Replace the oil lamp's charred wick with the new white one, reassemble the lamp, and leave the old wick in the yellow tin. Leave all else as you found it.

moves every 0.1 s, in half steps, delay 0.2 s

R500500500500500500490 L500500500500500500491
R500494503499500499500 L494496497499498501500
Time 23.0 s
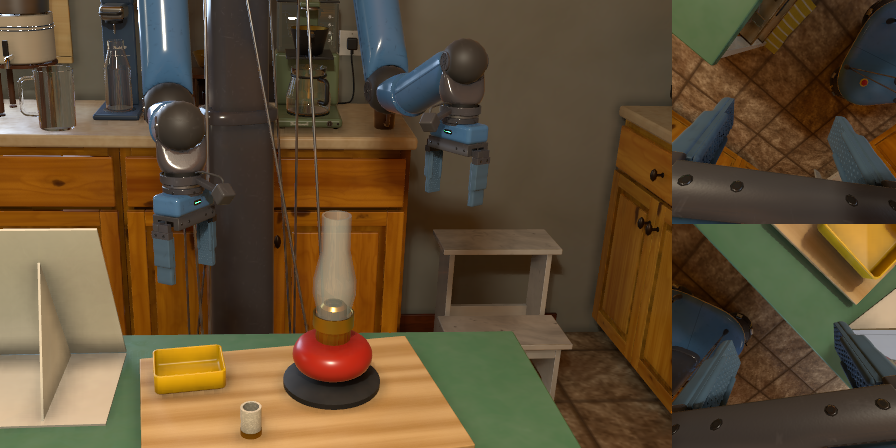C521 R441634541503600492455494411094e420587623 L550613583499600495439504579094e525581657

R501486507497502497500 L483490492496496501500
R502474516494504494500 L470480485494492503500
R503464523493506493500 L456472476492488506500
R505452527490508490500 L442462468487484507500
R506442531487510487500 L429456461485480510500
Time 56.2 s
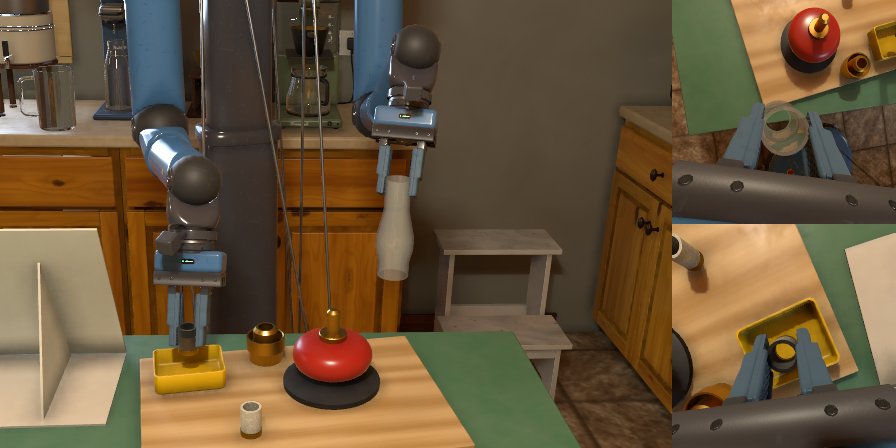C521 R448645502499592460400500502027e421590600 L523600543489589456403500523039e519590637

R500530500
R499522501
R499512501
hold
hold
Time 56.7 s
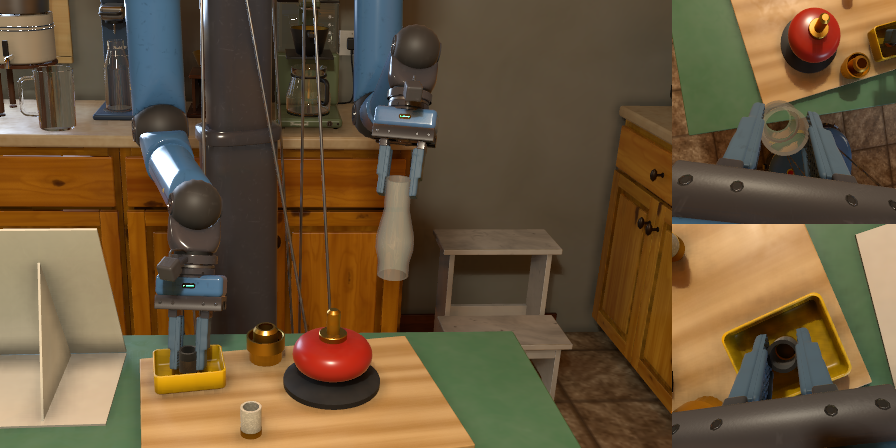C521 R448654501499592460400500502027e421590599 L523600543489589456403500523039e519590637

hold
R500500500500500500514
R500500500500500500512
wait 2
R500500500
hold
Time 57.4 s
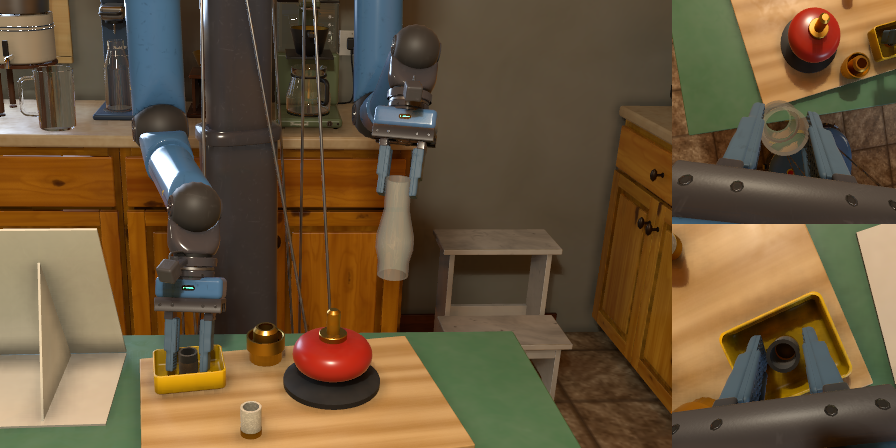C521 R448655501499592460400500502039e421590599 L523600543489589456403500523039e519590637

R500492500
R500480500
R500462500
R500446500
R510438490
R528440469499496501500
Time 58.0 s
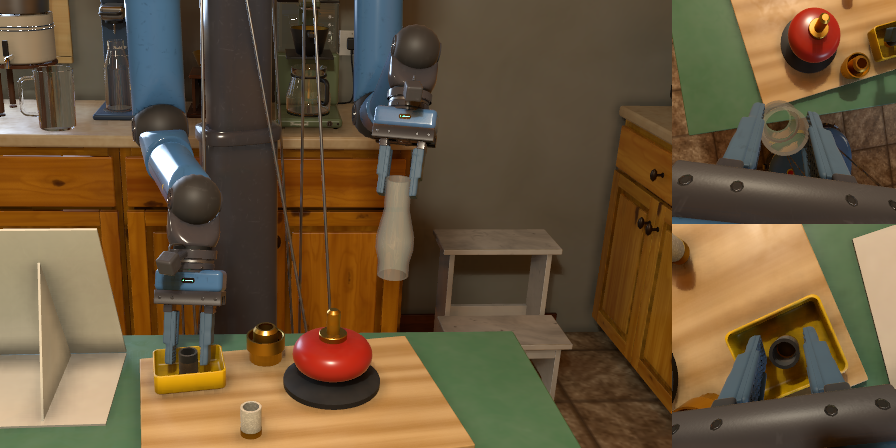C521 R448650501499592460400500502039e421590600 L523600543489589456403500523039e519590637

R545458449497494500522
R556486434497494500500
R560506430497494500500
R561514431499492499500
R556516437499494499500
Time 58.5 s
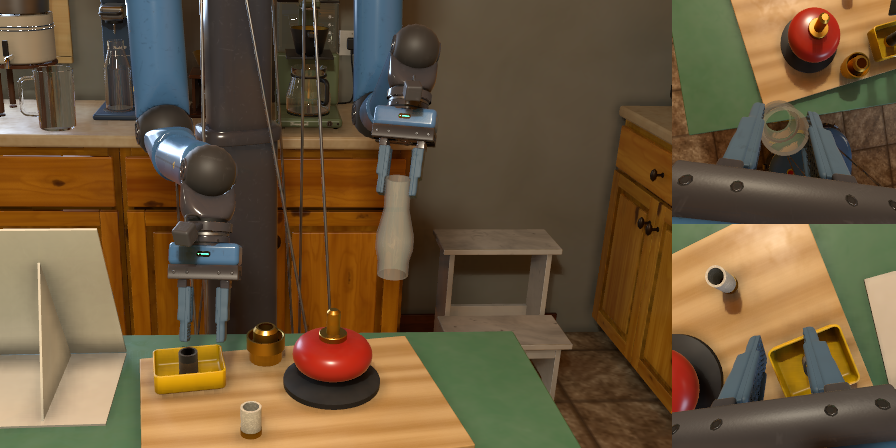C521 R457638491500591458400500499039e425589589 L523600544489589456403500523039e519590637

R546512447497494500500
R535510461
R524506473
R513502484499498499500
R506500494
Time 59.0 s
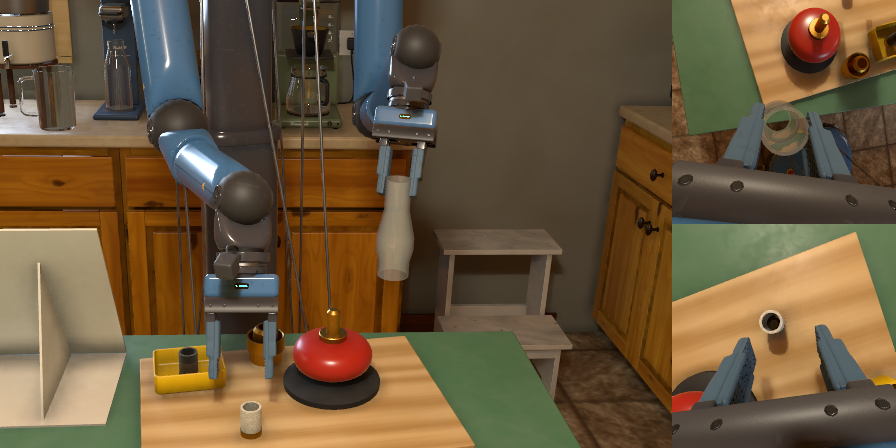C521 R471642476503590457400500493061e434583573 L523600543489589456403500523039e519590637

hold
hold
R501512496
R503528489
R503542483
